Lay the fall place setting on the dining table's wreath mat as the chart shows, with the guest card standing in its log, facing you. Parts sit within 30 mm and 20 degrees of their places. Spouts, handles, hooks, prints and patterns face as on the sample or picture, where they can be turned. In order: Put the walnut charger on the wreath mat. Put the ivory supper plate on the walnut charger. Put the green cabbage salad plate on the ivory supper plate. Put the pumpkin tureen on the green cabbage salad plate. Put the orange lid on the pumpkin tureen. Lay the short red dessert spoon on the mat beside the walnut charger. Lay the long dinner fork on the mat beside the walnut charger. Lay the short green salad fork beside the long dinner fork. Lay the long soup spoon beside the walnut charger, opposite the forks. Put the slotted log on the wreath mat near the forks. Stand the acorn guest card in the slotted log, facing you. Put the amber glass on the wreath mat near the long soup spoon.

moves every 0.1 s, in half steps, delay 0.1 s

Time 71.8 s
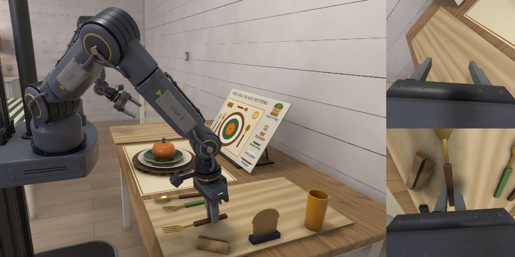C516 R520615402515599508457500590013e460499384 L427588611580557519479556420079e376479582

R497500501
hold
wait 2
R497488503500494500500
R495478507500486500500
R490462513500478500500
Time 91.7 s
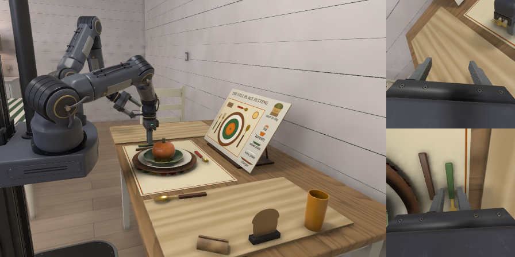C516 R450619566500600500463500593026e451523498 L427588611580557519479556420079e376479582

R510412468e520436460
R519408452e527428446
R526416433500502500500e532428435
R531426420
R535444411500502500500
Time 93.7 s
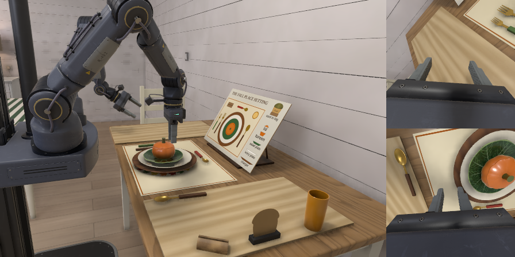C516 R487586477500600501470499595029e461480421 L427588611580557519479556420079e376479582

R540528397
R538534401500502500500
R539546406500502500500
R536556413
R528568427500502500500e526540472
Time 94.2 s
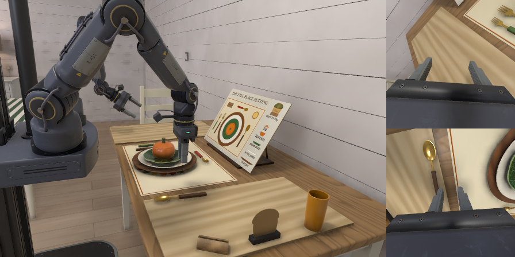C516 R497596452500600500471500596029e460482409 L427588611580557519479556420079e376479582

R521570446e530544477
R513560462e527540487
R508540479499502497500e519526496
R502520490e510514502
hold
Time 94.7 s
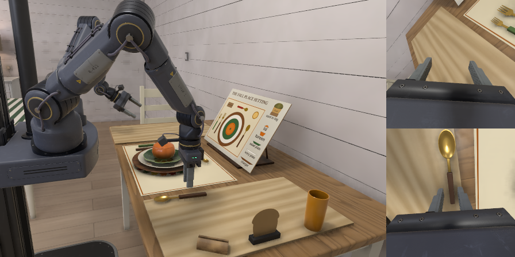C516 R502610441500600500473500596029e467491404 L427588611580557519479556420079e376479582

hold
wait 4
R499498502
hold
hold
R498500499
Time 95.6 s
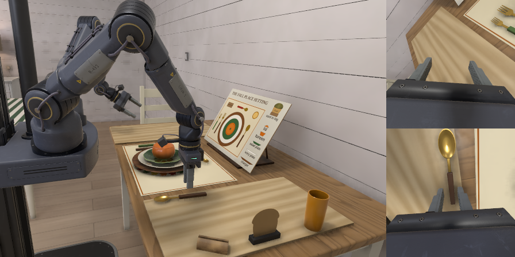C516 R502611441501600500473500596029e467492404 L427588611580557519479556420079e376479582

hold
R498508499
R498520499
R498532499500498500500
R498540499
R498540499
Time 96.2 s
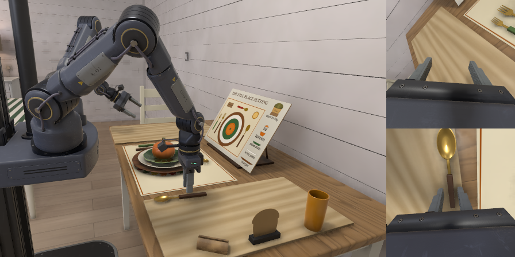C516 R502616441500600500472500596029e469494405 L427588611580557519479556420079e376479582

R498534499
R498522499
R498510499500500500500
R500500500
hold
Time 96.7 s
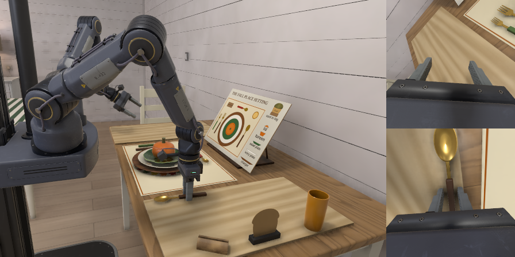C516 R502622441500600500472500596029e473499407 L427588611580557519479556420079e376479582

R498498499500500500471
hold
hold
hold
hold
hold
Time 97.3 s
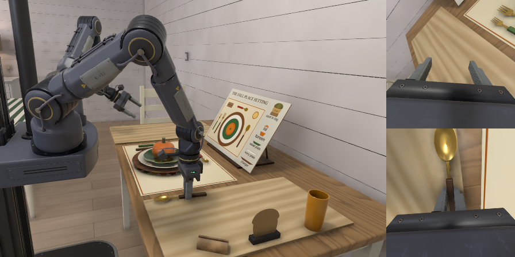C516 R502622442500600500472500596013e473499407 L427588611580557519479556420079e376479582

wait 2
R499492497
R499482497
R500472500
R500468500
R498474499
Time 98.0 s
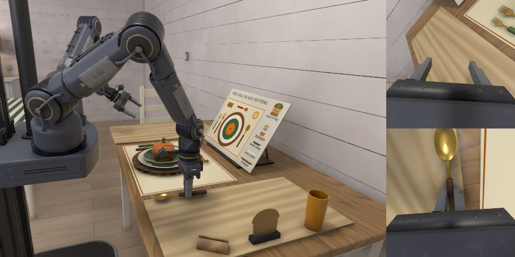C516 R502619441500600500472500596013e471497406 L427588611580557519479556420079e376479582

hold
R498496499
hold
hold
R498496499500506500500
R497494501500512500500
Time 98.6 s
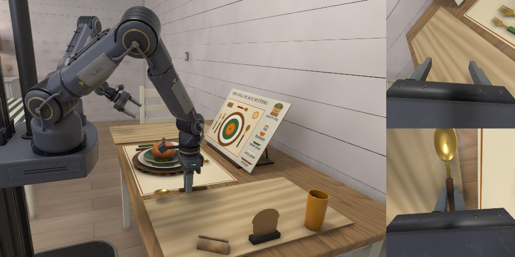C516 R502616441500600500472500596013e470495406 L427588611580557519479556420079e376479582

R497492501500522500500
R497488503500530500500
R497486503500536500500
R495486507500538500500
R495486507500538500500e495490507
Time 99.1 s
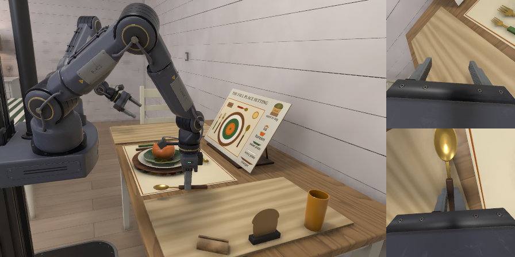C516 R501613442500600500493500600013e469492408 L427588611580557519479556420079e376479582

R495486509500540500500
R493488508500540500500
R493490508500538500500
R494490510500538500500
R494492510500540500500
